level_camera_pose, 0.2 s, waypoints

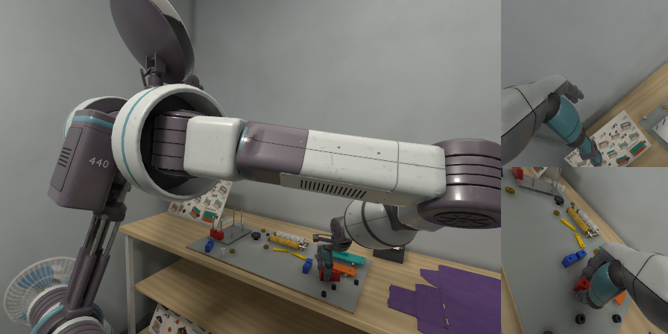R 298 515 882, 0 100 0, 1 0 100, 18, tips 21 36 154, 30 74 155, 5 74 155. L -242 -23 1483, 0 100 0, -68 0 -74, 119, tips 21 14 152, 30 -130 154, 6 -130 154. Camera 550, 1 14 99, 100 -4 0
R575629471500600500501500600018t500500500i500500500m500500500 L440494621500600500432500426119t500500500i500500500m500500500

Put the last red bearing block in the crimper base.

R575629471500600500501500600001t502518496i500489497m501497498
